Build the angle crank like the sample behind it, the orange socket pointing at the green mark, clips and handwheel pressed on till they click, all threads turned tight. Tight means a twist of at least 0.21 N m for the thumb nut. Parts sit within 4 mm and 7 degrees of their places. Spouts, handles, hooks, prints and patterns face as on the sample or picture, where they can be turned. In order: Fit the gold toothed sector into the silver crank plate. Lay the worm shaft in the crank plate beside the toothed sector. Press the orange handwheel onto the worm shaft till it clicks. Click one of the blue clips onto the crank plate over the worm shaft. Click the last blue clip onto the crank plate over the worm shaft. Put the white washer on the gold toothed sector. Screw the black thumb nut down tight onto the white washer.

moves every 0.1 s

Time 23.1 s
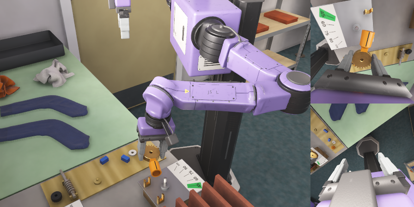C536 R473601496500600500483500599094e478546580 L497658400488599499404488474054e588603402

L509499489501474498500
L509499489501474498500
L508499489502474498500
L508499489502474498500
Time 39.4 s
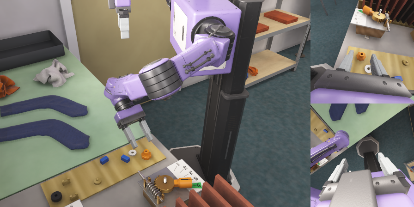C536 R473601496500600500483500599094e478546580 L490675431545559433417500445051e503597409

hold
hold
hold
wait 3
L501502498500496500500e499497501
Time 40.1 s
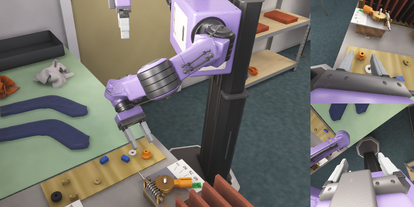C536 R473601496500600500483500599094e478547580 L491677431545558432417500445051e502597410

L503504496500491500500e500495500
L504507493500485500500
L506510492500481499500
L507513491500480500500
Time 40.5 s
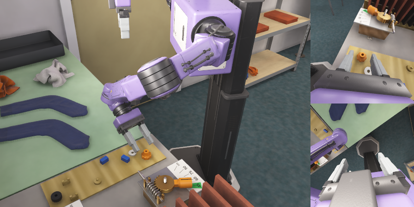C536 R473601496500600500483500599094e478546580 L492678430553557438424500435051e502597409

L508514491500481500500
L508514492500487500500
L507512493500492500500
L505509496
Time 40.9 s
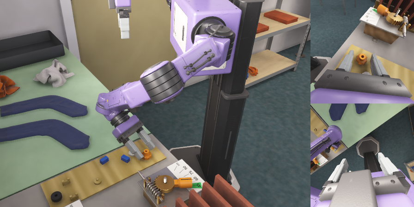C536 R473601496500600500483500599094e478546580 L494683427563557448436500423051e504599408

L503505498
hold
L500500500500500500460
L500500500500500500460
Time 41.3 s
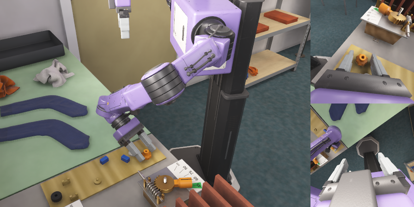C536 R473601496500600500483500599094e478546580 L495684426564557448437500422043e505600407

L500500500500500500460
L500500500500500500490
L500500500500500500490
L500500500500500500490
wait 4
L499494500503501503500
L499488500506502507500
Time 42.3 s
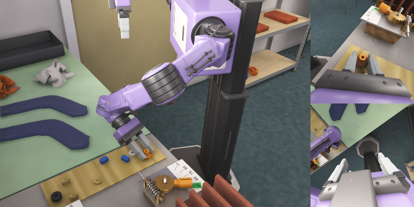C536 R473601496500600500483500599094e478546580 L494683426563559449437500423033e505600407

L497482499510503512500
L497479497513504515500e546494472
L495481493516504517500
L494485489518504517500
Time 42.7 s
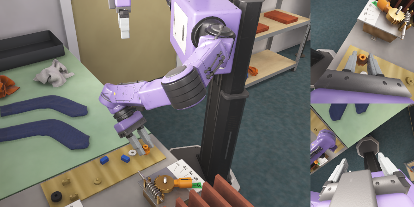C536 R473601496500600500483500599094e478546580 L493677425550575457434501425033e517597399

L493490486518504517500
L493493485518504517500
L492494484518505518500
L492495484519505518500
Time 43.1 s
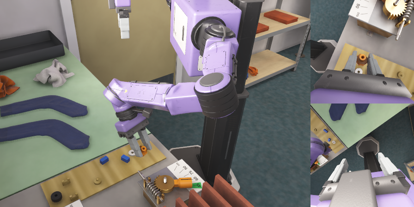C536 R473601496500600500483500599094e478546580 L491675421533590472430504429033e536598393

L492495484519505518500
L492495484519504518500
L491494484519504518500
L491493484519504518500
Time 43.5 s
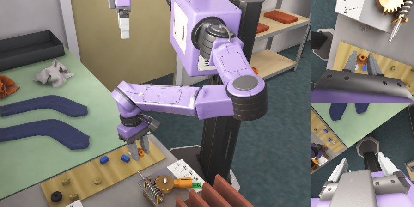C536 R473601496500600500483500599094e478546580 L488674416515598491426505433033e555600392

L491493485519505518500
L492493485519505518500
L492492485519505518500
L492492485519504518500
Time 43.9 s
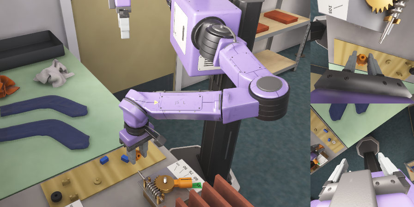C536 R473601496500600500483500599094e478546580 L486671411496599511422504438033e569602394

L492491485519504518500
L492491485519504518500
L493491485519505518500
L494492484519505517500
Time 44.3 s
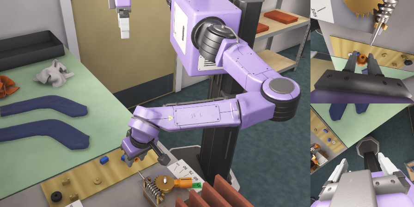C536 R473601496500600500483500599094e478546580 L483669406479592532419502442033e577605397

L498495485518504515500
L501498487515503512500
L502499491510502508500
hold
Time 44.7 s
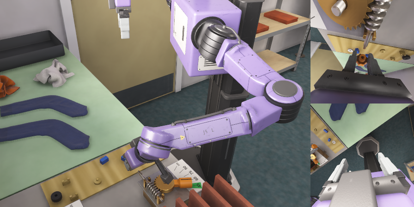C536 R473601496500600500483500599094e478546580 L483668402469583547417500445033e580607399

hold
hold
hold
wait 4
L501505500
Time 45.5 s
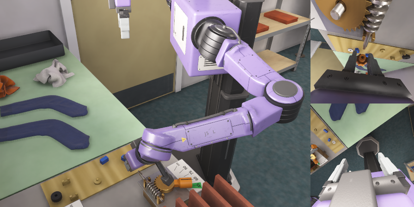C536 R473601496500600500483500599094e478546580 L483668402469582548416500445033e580607399

L502509498
L503513497
L504514495
L504510494
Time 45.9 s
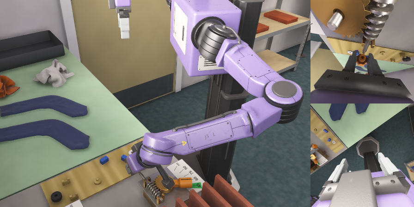C536 R473601496500600500483500599094e478546580 L484671401469582548416500445033e580608399

L505506494
L505502492
L506500491
L506500491
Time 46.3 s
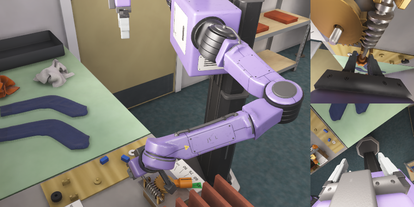C536 R473601496500600500483500599094e478546580 L486673399469582548416500445033e580608399

L506500492
L505500494
hold
hold
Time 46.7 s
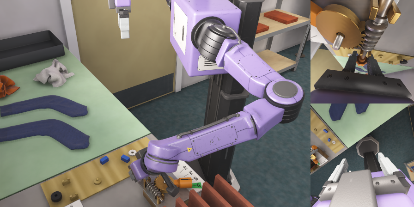C536 R473601496500600500483500599094e478546580 L487673397469582548416500445033e581608399

hold
hold
L505501493
L508501489
L509502486498500499500
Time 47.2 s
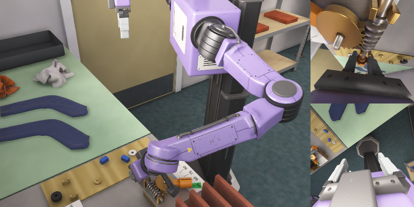C536 R472601497500600500483500599094e478546580 L487672397468582549416500446033e581608399

L510502484
L511502484
L510502484498499499500
R503500494 L508502489
